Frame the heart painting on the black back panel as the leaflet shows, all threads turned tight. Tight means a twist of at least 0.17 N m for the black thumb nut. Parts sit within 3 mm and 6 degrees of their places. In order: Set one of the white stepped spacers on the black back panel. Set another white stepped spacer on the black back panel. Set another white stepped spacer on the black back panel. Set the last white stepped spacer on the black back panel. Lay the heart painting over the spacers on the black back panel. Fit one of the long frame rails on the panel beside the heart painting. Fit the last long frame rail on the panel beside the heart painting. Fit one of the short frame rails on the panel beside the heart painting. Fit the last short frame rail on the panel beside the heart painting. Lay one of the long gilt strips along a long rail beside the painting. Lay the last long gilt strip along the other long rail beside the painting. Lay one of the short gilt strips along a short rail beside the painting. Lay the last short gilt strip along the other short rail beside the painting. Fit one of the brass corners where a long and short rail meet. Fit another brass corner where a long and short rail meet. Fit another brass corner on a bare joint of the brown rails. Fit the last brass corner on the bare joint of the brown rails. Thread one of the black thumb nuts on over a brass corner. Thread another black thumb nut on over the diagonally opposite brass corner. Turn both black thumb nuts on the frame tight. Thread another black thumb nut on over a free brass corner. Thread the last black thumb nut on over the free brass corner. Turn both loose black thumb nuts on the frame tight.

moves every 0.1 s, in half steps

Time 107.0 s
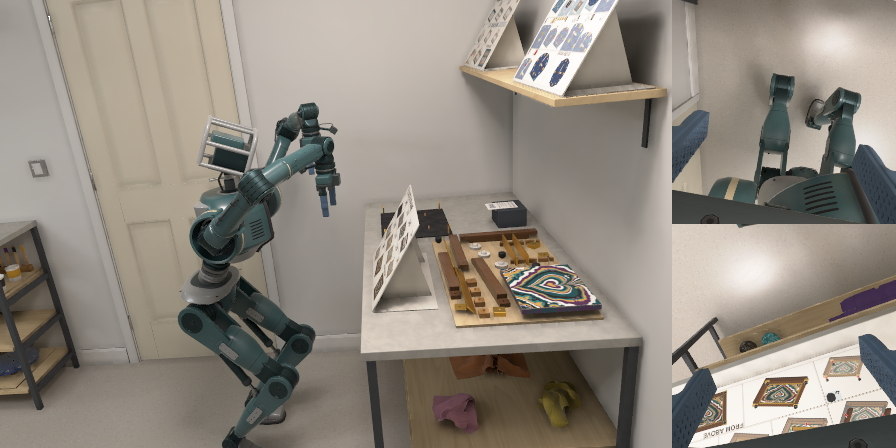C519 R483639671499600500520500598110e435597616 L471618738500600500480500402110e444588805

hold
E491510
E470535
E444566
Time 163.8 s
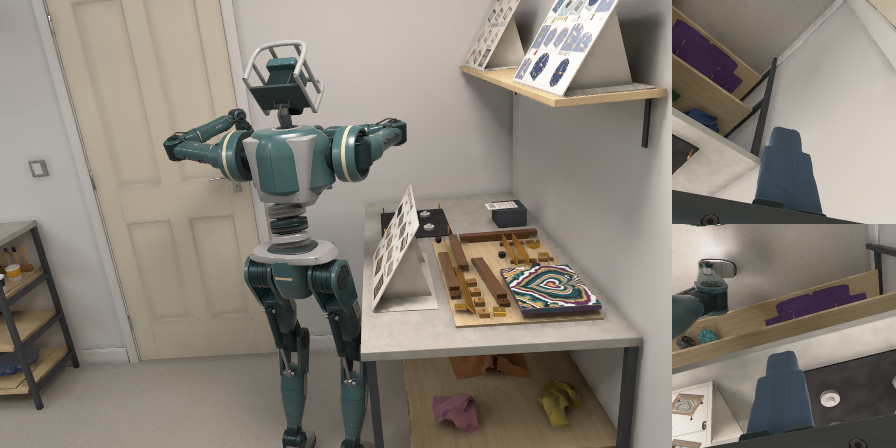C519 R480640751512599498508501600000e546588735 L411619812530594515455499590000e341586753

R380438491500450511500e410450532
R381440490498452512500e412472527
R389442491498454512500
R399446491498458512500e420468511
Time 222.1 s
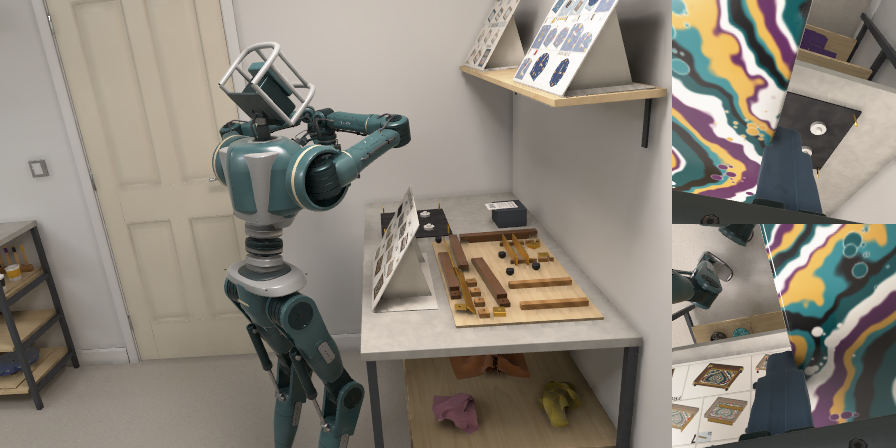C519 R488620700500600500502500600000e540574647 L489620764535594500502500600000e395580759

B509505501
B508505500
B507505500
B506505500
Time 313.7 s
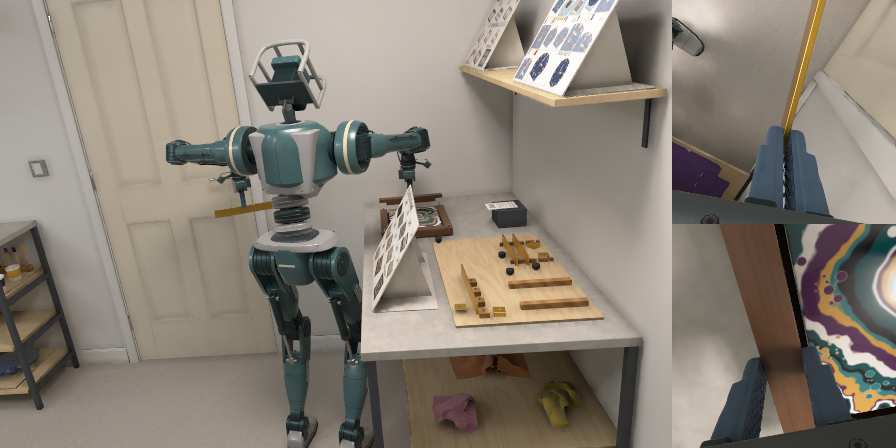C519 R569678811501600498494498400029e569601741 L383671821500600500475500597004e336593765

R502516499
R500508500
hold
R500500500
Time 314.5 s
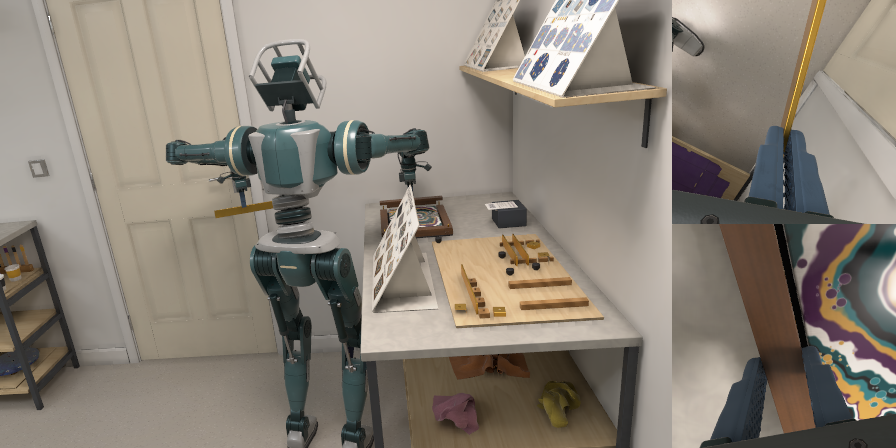C519 R569681811500600498493498400029e568602741 L383671821500600500475500597004e336593765

R500500500
hold
R500502500
R500506500
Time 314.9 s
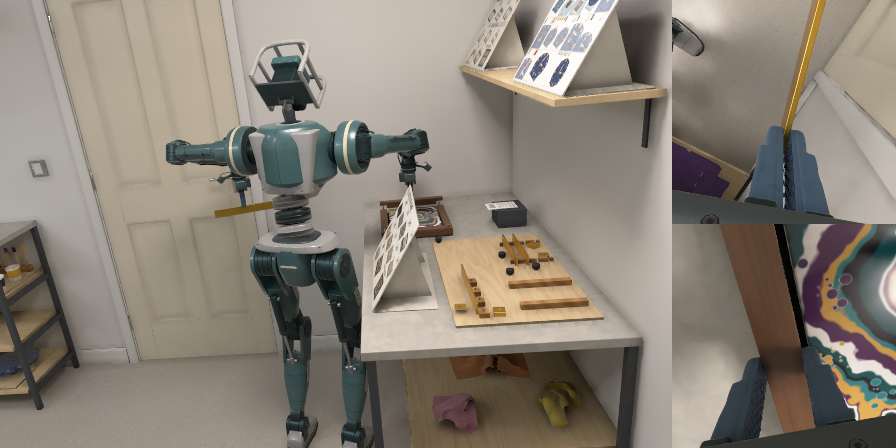C519 R569681811500600498493498400029e568602741 L383671821500600500475500597004e336593765

R500510500
R500510500
R500510500
R500506500
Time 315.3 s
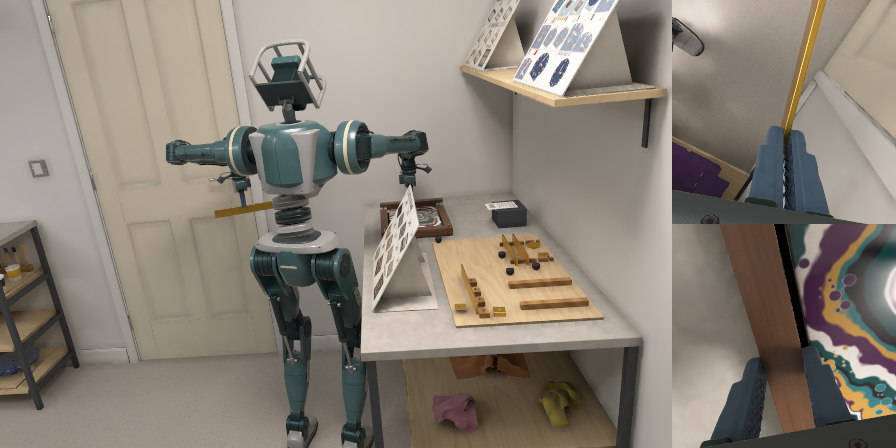C519 R569683811500600498493498400029e568604742 L383671821500600500475500597004e336593765

hold
R500500500
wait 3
R500498500498500501500
R500498500497500503500
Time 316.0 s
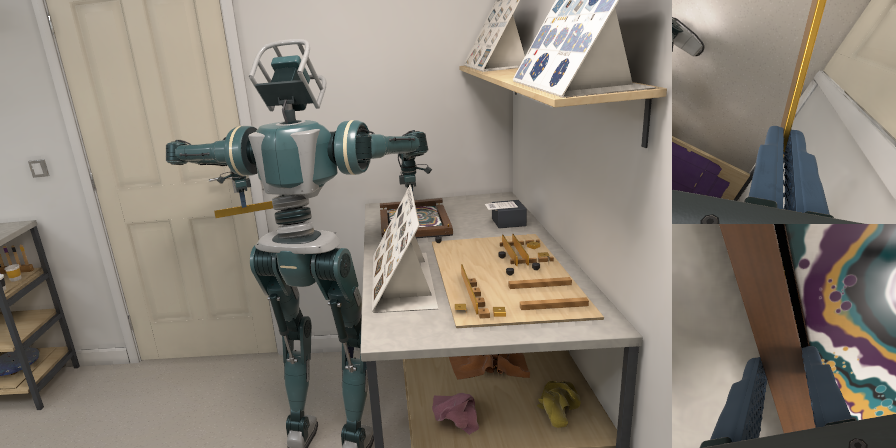C519 R569683811500600497493497400029e567604742 L383671821500600500475500597004e336593765

R500502500495500504500
R502504499
R500506500498500501500
R500508500
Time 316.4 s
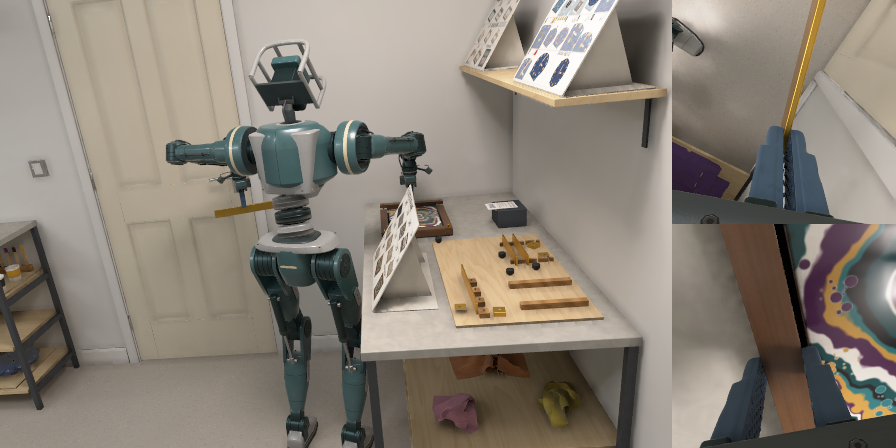C519 R569685811498600495493495400029e566605743 L383671821500600500475500597004e336593765

R500510500
R500510500
R500508500502500499500
R500506500503500497500
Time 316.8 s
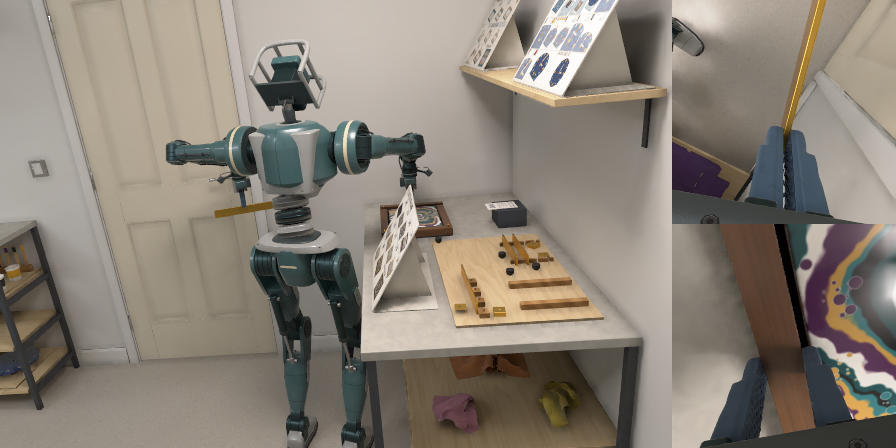C519 R569687811499600496493495400029e565606743 L383671821500600500475500597004e336593765

R499504498505500496500
hold
R500500500502500499500
R500500500
hold
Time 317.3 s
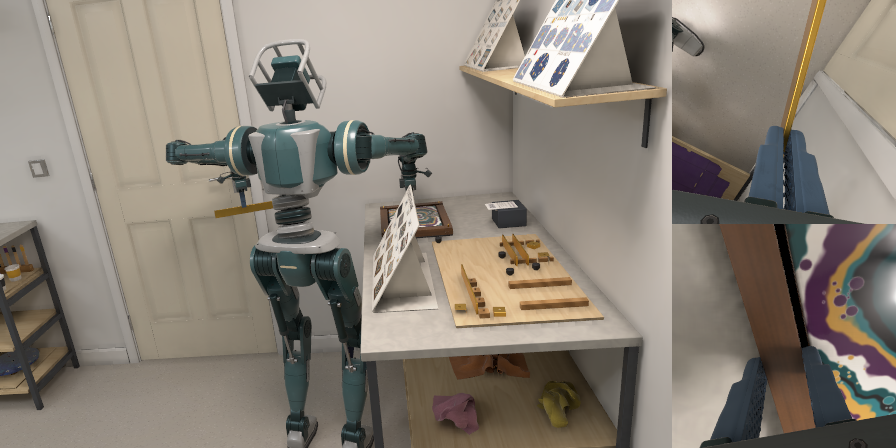C519 R569687811500600498493498400029e567606742 L383671821500600500475500597004e336593765

hold
R500500500502500499510
R500500500502500499509
R500498500
hold
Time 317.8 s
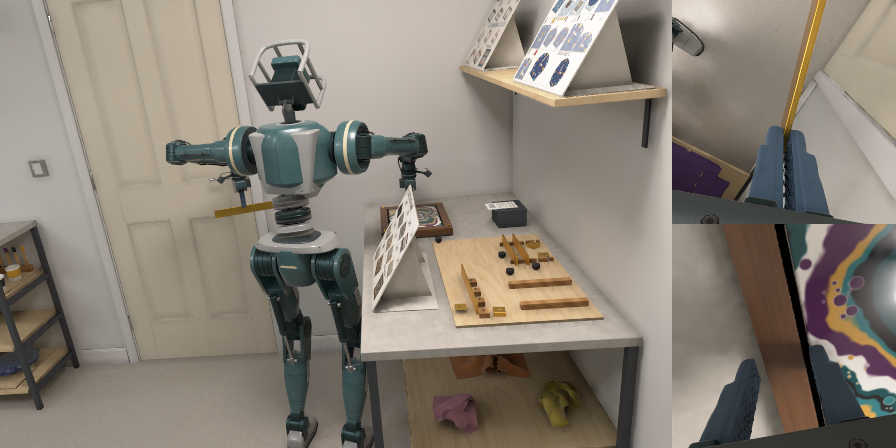C519 R569687811501600499493499400039e567606742 L383671821500600500475500597004e336593765

hold
hold
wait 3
R504480483498486501500 L522500506500512500500
R509460464498468501480 L546500514500524500500
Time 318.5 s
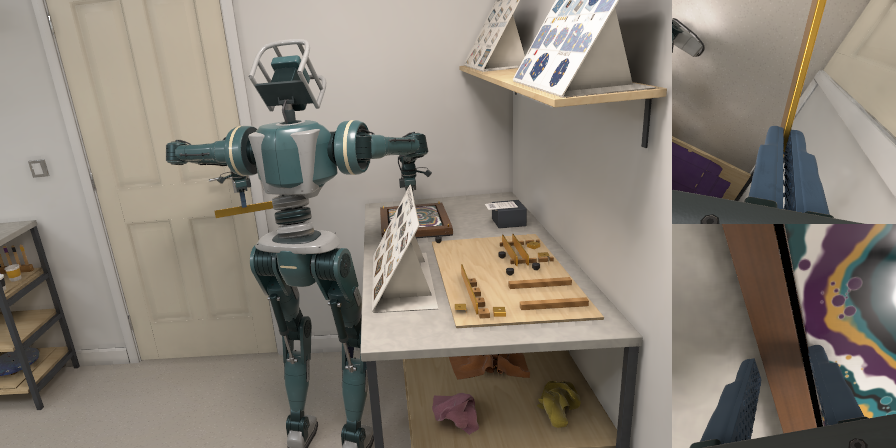C519 R569686810501600498497498400038e568605741 L384671822501600500478500598004e337593766

R521458429500438500500 L574500524500538500500
R527470399500410500500 L595500529500550500500
R530484381501396502500 L607500531500556500500
R531492378499392503500 L610500534500560500500
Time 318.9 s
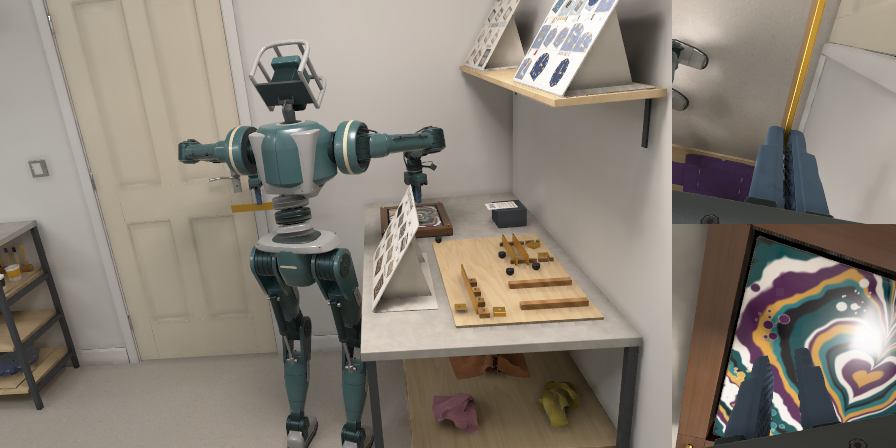C519 R574679791501600499552498415018e582598722 L403671827500600500512500599004e346596780

R531498378498392501500 L611500536502560499500
R530498381498394501500 L610500534502558499500e582506571
R531498376499392503500 L608500533500556500500
R531498378499392503500 L601500531500552500500
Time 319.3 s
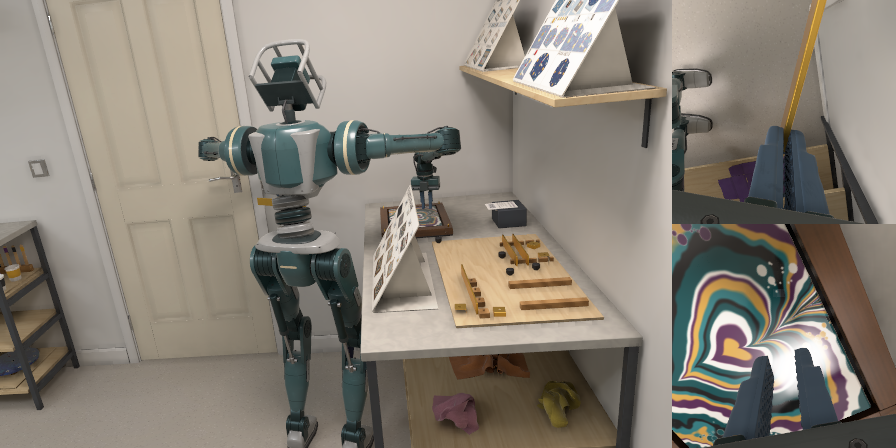C519 R581678765501600499597499477018e590596696 L426671834500600500552500585004e363598795

R532500380496394501500 L578500523501542497500
R530498385496398501500 L553500515501528497500
R523498407498418501500 L525500509500514500500
R517498433500440500500 L508500503
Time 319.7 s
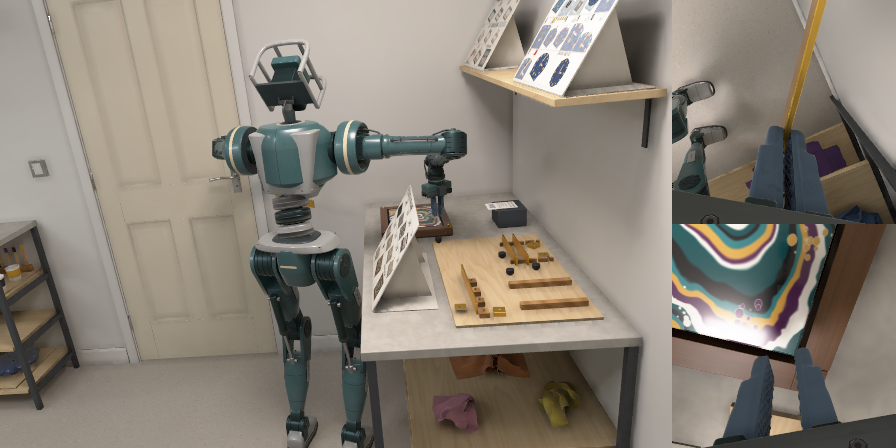C519 R587678742500600499589500545018e589594673 L439671838501600500570500571004e374599801

R510500466498468501500
R504500488498488501500
R500500500
L500500500
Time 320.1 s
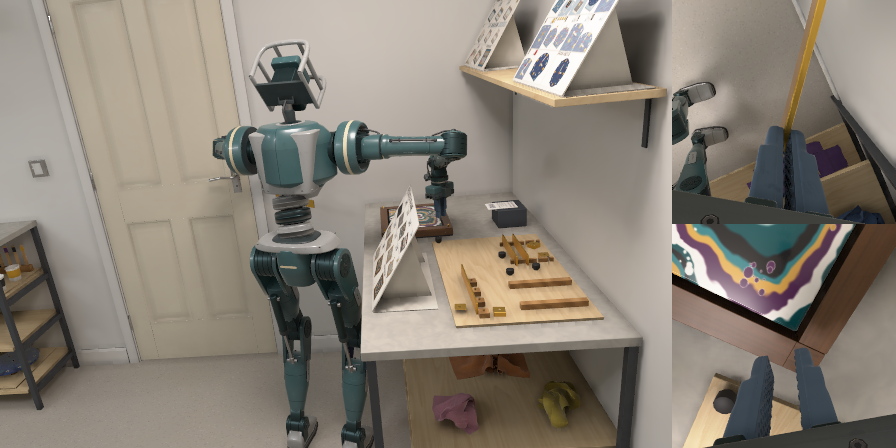C519 R588677737500600498581501558018e588594669 L439671838501600500570500571004e374599801

B499500499
B496498489
B491496473
B486494460
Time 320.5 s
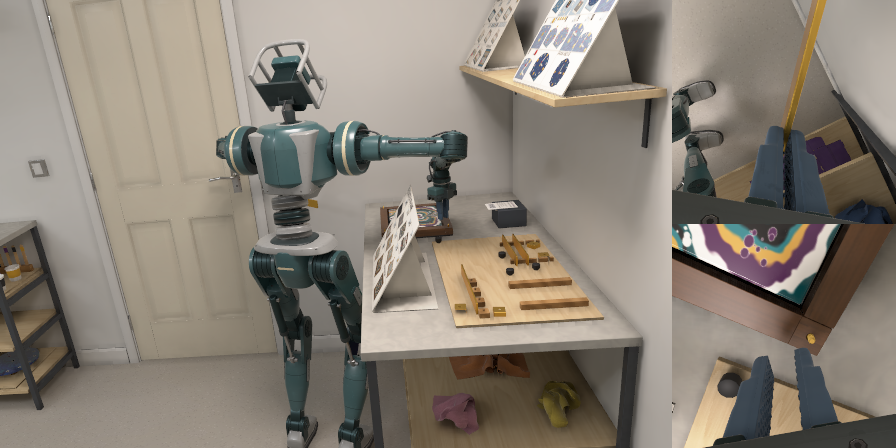C519 R590677728500600498584501554018e587594663 L446672836501600499574500568004e378599802

B486494459
B490496472
B495498486
B494497483
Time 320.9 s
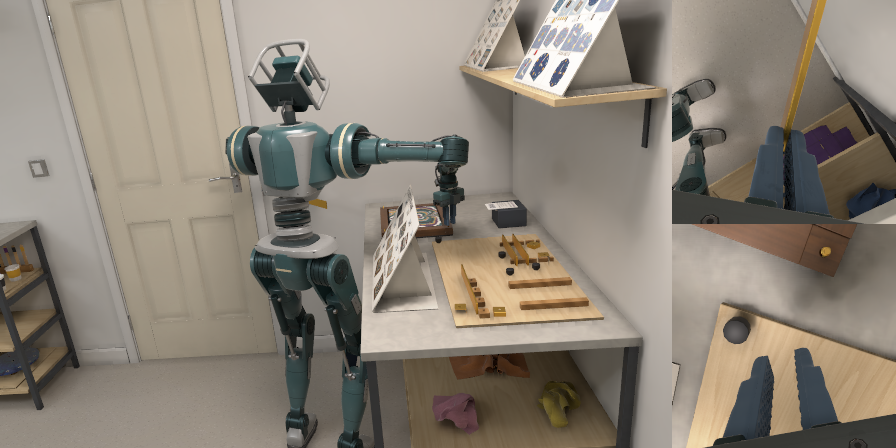C519 R592677713500600498588501547018e583594646 L456671832500600500579500562004e387599803

B490494469
B487492460
B488492466
B493496481
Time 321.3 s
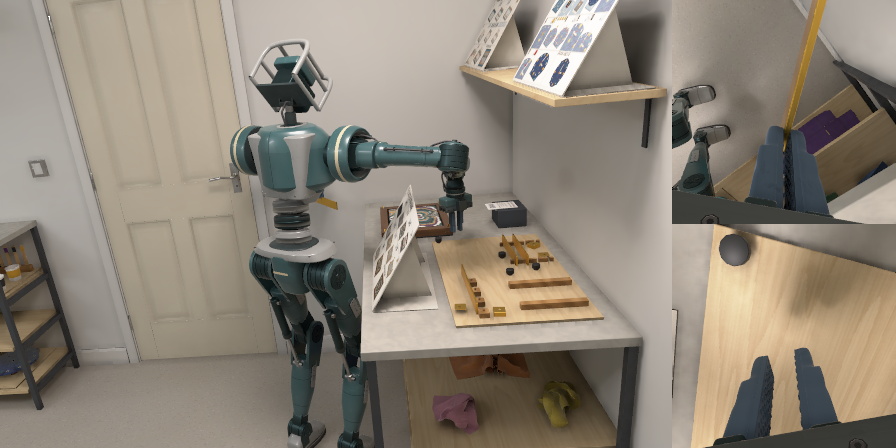C519 R594678693500600499592501538018e578594629 L471671825500600500584500554004e399599804

B495497486
B493495476
B489491462
B487490460
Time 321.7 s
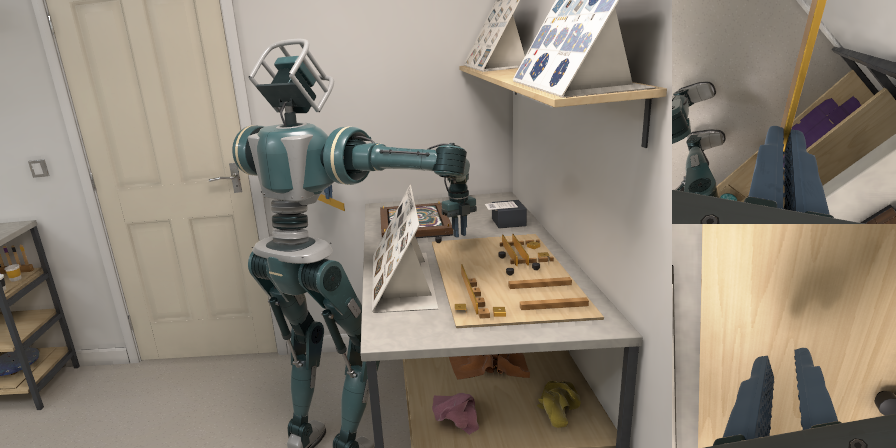C519 R594677678500600498595501531018e574594616 L482671819500600499588500547004e407599804

B491493472
B495497485
B496496483
B492492469
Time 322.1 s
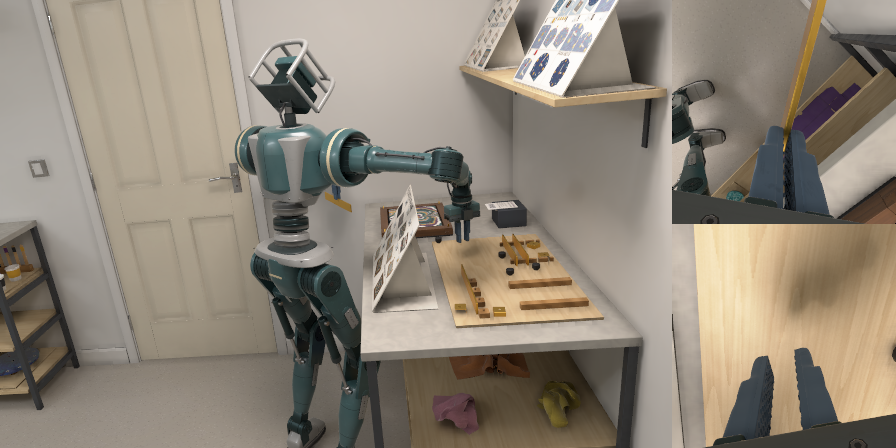C519 R593677666500600498597501525018e569594604 L490672814501600499591500541004e415599803

B489489459
B490490463
B494494480
B496496487
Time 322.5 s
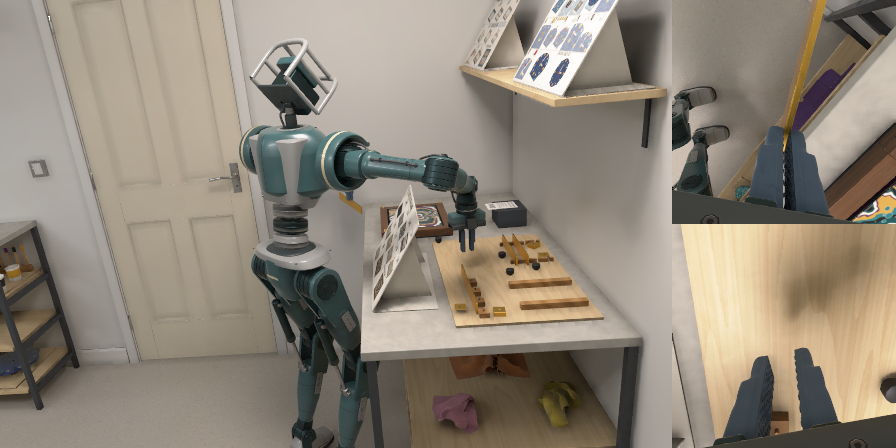C519 R592677648499600499599501516018e562594588 L502671805500600500594500533004e428599801

B494494477
B491489463
B490488460
B493491471
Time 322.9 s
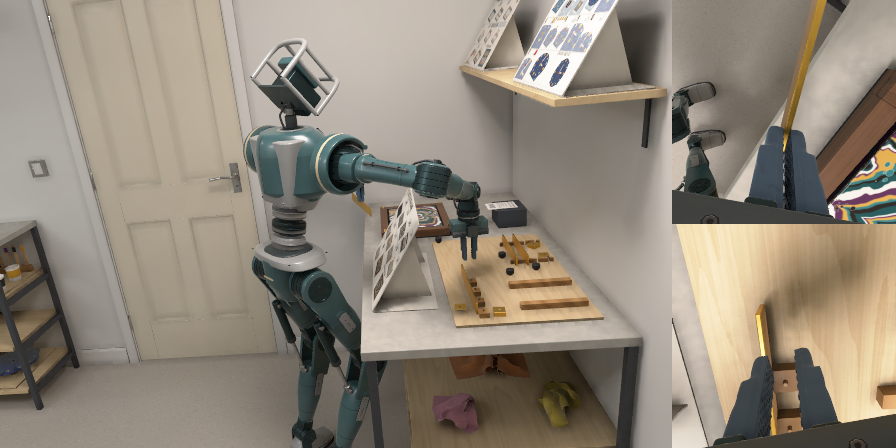C519 R589678629499600499600501506018e554594574 L516671794500600500597500523004e440599798

B496495484
B496495483
B494491470
B492487460
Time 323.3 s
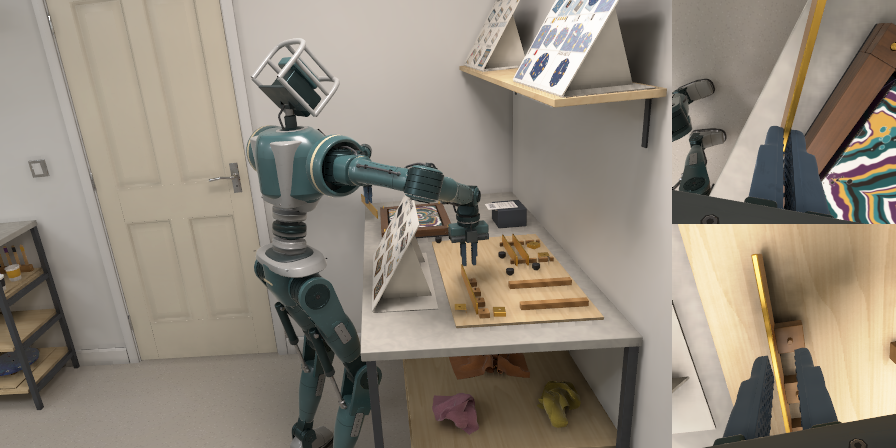C519 R586677617499600498600501499018e548594564 L524671786500600499599500516004e448599795

B492488463
B495493478
hold
hold
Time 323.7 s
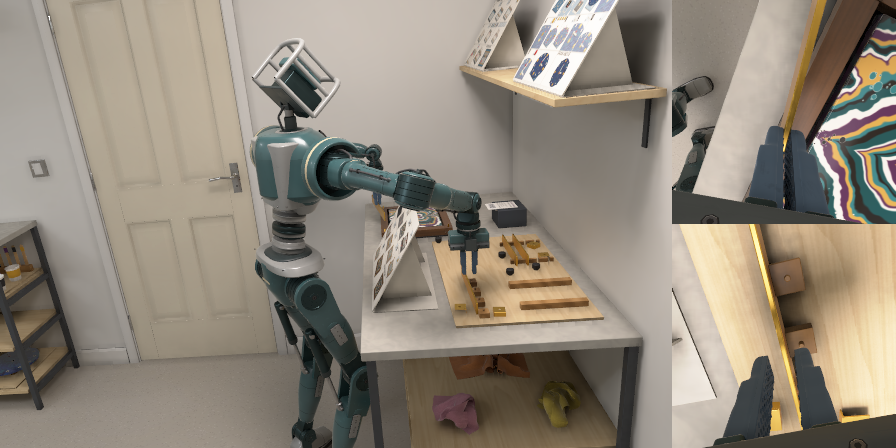C519 R583677607499600499600501494018e540594554 L531671779500600500599500511004e458599791

hold
hold
hold
hold
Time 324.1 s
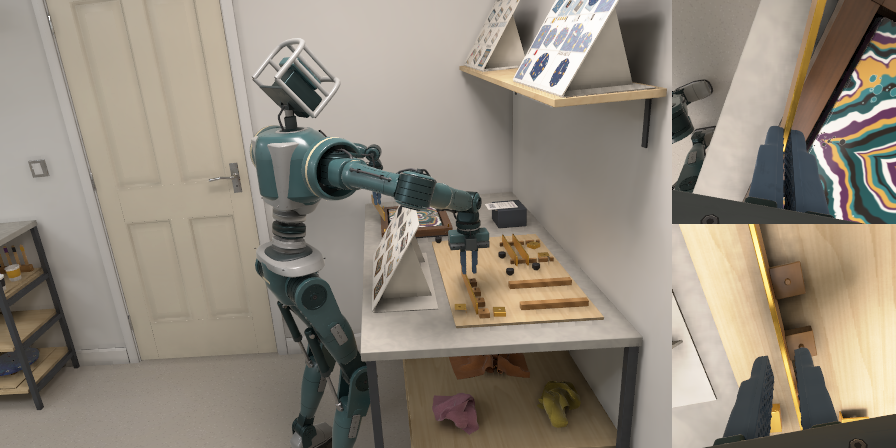C519 R583677607499600499600501494018e540594554 L531671779500600499599500511004e457599791

R500514500
R498528499
R498536499
R500532500501502498500
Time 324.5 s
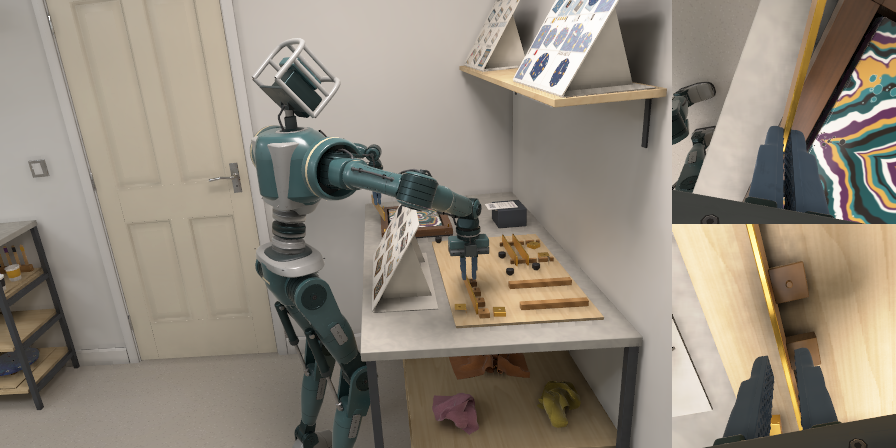C519 R583683607499600498600501494018e542594555 L531671779500600499599500511004e457599791

R500526500
R500518500
R500510500
hold
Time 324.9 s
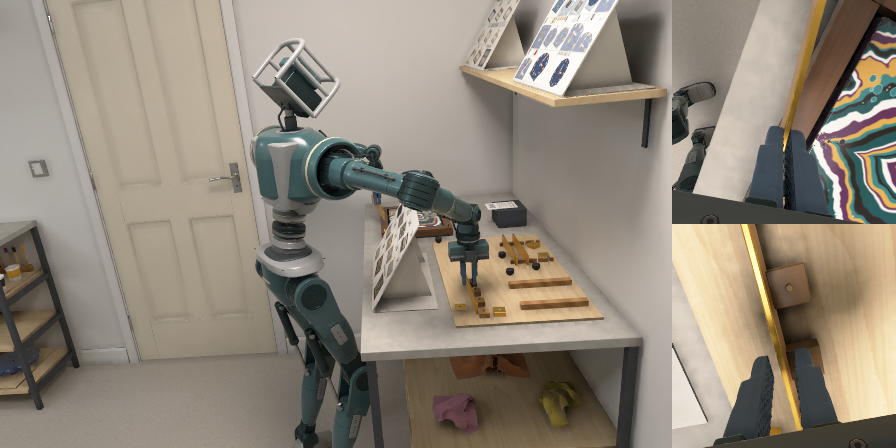C519 R583686607499600499600501493018e543595556 L531671779500600499599500511004e457599791

hold
R500500500498500499482
hold
hold
hold
